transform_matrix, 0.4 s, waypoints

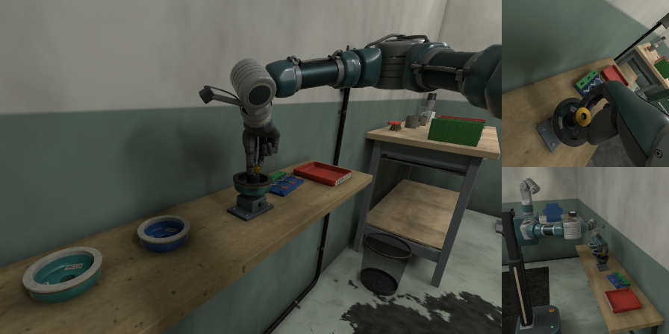R 566 -203 971, 1 -1 -100, 46 -89 2, 37, tips 15 21 124, 24 73 125, 6 72 125, -10 40 66, -22 39 60. Base. Camera 166 260 1165, 63 -71 -31, -74 -67 5
matrix: 0.890 0.456 0.008 0.566 0.456 -0.890 -0.014 -0.203 0.001 0.016 -1.000 0.971; gripper: 0.037; thumb: 0.015 0.021 0.124; index: 0.024 0.073 0.125; middle: 0.006 0.072 0.125; ring: -0.010 0.040 0.066; little: -0.022 0.039 0.060
base: 0.000 0.000 0.000

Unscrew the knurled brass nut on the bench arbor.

matrix: 0.976 -0.217 -0.005 0.564 -0.217 -0.976 -0.016 -0.201 -0.001 0.016 -1.000 0.971; gripper: 0.031; thumb: 0.015 0.024 0.124; index: 0.024 0.069 0.125; middle: 0.007 0.069 0.125; little: -0.021 0.039 0.060
